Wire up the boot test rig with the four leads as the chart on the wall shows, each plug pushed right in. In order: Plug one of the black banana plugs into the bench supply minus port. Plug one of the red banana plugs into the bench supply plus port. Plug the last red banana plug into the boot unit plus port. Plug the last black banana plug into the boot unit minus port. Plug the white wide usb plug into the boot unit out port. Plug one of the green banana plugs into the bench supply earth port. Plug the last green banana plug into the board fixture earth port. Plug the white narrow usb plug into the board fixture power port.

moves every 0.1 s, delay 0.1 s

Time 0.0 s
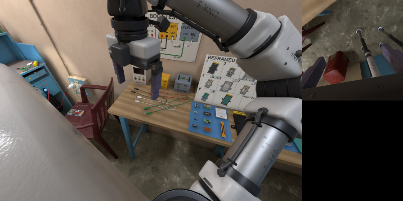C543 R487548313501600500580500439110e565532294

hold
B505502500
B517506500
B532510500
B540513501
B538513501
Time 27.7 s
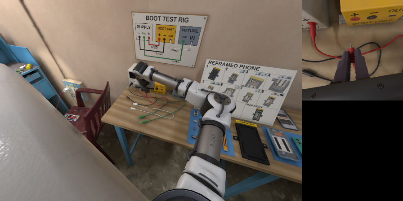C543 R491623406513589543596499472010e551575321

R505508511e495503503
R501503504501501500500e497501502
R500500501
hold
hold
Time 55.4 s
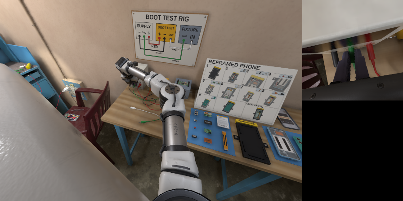C543 R468624428516588545594500467010e517573332

R500500501e500496499
hold
hold
hold
hold
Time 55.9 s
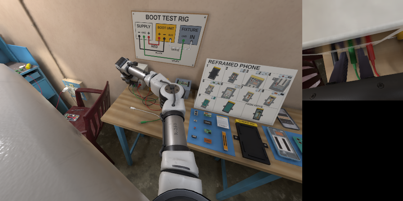C543 R467624428516588545594500467020e517572332

R500498499
R498489496499498500500
R497480490498495499500
R495476477493483497500
R495478464489470496500
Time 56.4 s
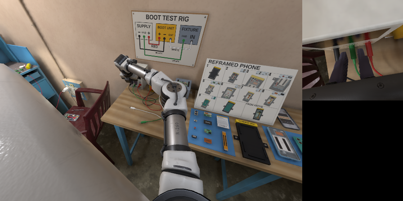C543 R467619425515589544596498472020e518570332

R502485455487461497500e542489491
R509492450487459498500e549495487
R514497448488458499500e548500486
R515499447489458500500e549506482
R516500447491457503500e548511480
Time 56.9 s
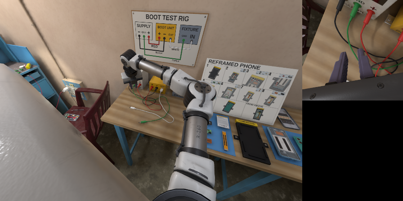C543 R470613399492596526589494546020e544567324

R517500446493457505500e545516479
R519500447495457506500e544521476
R519501446496458507500e540523475
R518503446498458510500e539527472
R518505446500458511500
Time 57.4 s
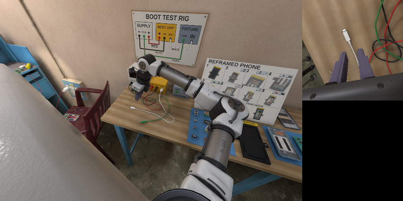C543 R480613372470595506534505594020e565577312

R517511449502461512500
R516517453503465512500
R512522463503473511500
R508522474502482508500e513527478
R504515487501491504500e506514488
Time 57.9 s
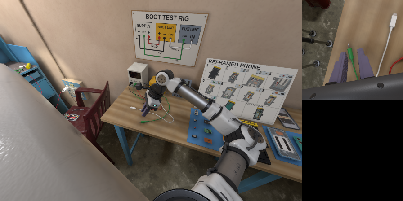C543 R487621351455589491481501598020e577595297

hold
hold
R500500500
R500501500
R499508500500502500500
R498515501500504500500
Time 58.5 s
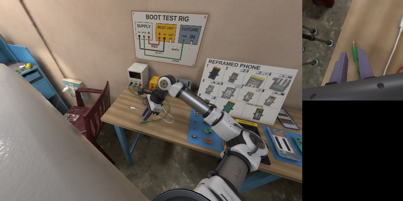C543 R487623350454588490478500598020e578597296

R498519501500504500500
R498518500500503499500
R499515500
R500512499
R500508500
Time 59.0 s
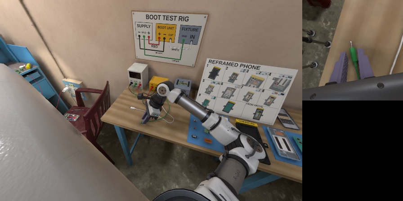C543 R486632350454589492483500599020e578602294

R500504500
R500502500
hold
R500500500500500500480
hold
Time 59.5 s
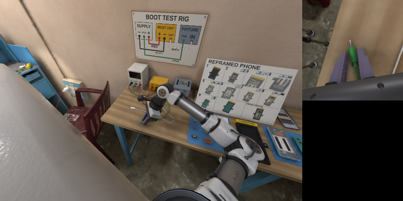C543 R486634350454589492483500599020e578603294

hold
hold
hold
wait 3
R503489503499503499500e502490502
R507477506498507498500e503480504
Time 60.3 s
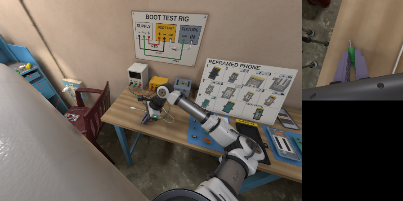C543 R486633350454589492484500599010e578602294

R514466511497514495500
R520464516497521492500
R525469521496528490500
R529478524496534489500e503464502
R530485525497537490500e505467497
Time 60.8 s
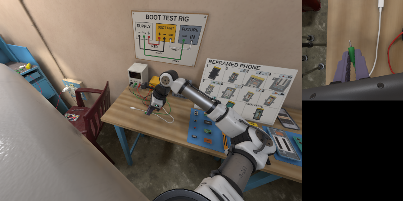C543 R496618358464593501519506598010e580585296

R531489525499539491500e504471497
R530493525501539492500e504476495
R530497525502539493500e501481498
R530499525503539495500e502483496
R529502524505539496500
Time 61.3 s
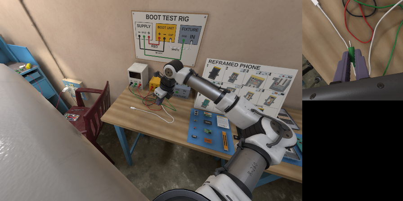C543 R509614369482597517572501569010e581575294

R529506523507539497500
R529507523508538498500
R529510524510538500500
R529512526512537501500e501502499
R526514528512532502500
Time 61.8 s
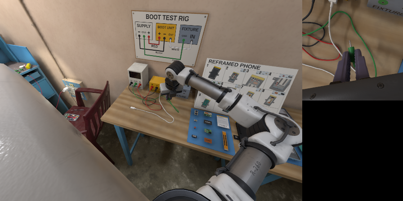C543 R526617383505593535600494501010e582573293

R522515529510526503500
R515515525507517502500
R510512520504510501500
R504506511
hold
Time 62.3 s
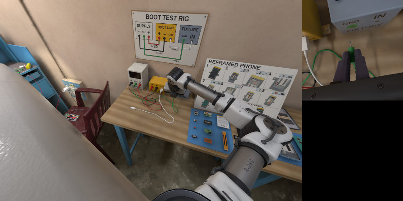C543 R534623394515589543595499468010e580577296

hold
hold
hold
R505500502
R509500504501501500500
R509500505
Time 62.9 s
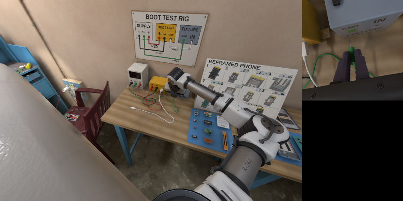C543 R536624396516588544594500466010e580577296

R505500504e500497500
R503500504
R502500505
R502500505
R501500505
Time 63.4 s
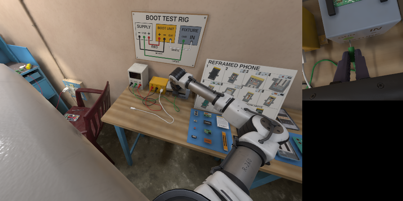C543 R538624399516588544594500466010e579578297

R502500505
R503500507
R504500508501500500500
R505500509502500499500
R506500510
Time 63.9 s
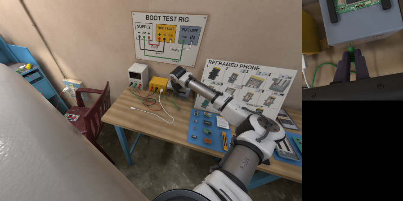C543 R539624401515588544594500467010e579578298

R507500511502501499500
R506500511
hold
R505500507
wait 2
R503500504502500499500
R501500501501500500510
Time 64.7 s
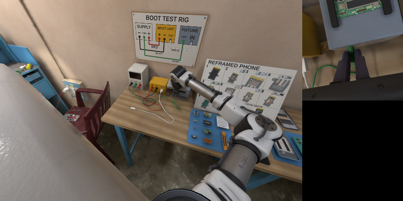C543 R540624403516588544594500466010e578578299

R500500501500500500500
hold
hold
R500499499
R499491496500499500500e502492497
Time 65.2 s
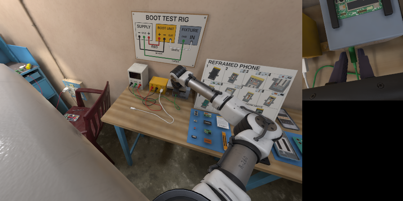C543 R539624403515589544594500467020e578578299

R496482492499496500500
R486476482496486499500
R473476473494474498500
R457483472492465499500e503491495
R445491476492462500500e495495506
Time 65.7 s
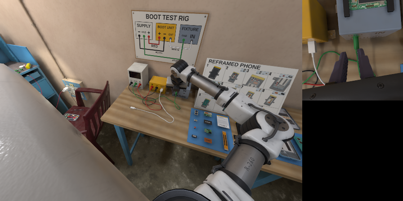C543 R534615396509590542599498485020e580573296

R436497481493461501500e490502513
R435499484495461502500e486509518
R435501485498462503500e484510519
R436501485500463504500
R438504485501464505500
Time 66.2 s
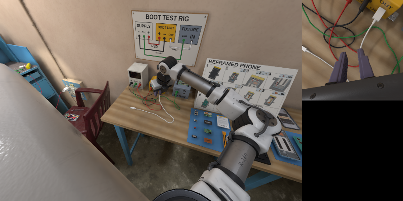C543 R500612385480594529583500556020e573575304

R441506487502466505500
R447512489504470505500e482519516
R454518489505474506500e485520512
R466522491504480505500
R477523494503486504500
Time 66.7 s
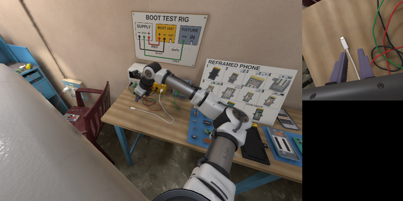C543 R473619379460590518542501591020e565586312

R488513498502493502500
hold
hold
R500500500500500500500
R500501500
R499507501500498500500
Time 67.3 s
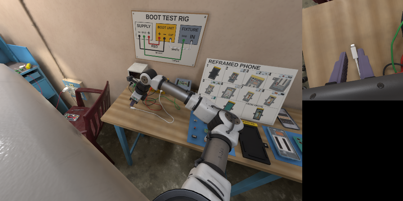C543 R468623378456588516534500594020e564589312

R498514502500497500500
R497518502500497500500
R498518501500498500500
R499516500
R500512500e500505499
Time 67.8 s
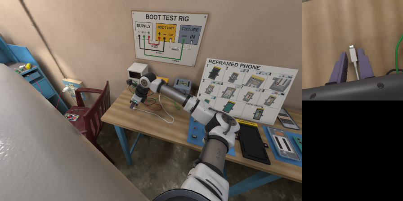C543 R467631378455588514530500595020e563594312

R500507500e501501499
R501504500e502498499
Re500500500
hold
hold
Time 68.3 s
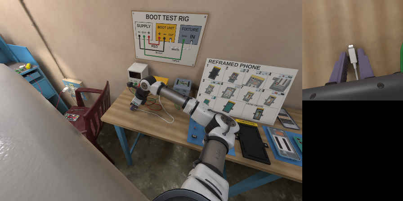C543 R467633378455588514530500595020e563594312

R500501500499500500480
hold
hold
hold
R500501499500500500500
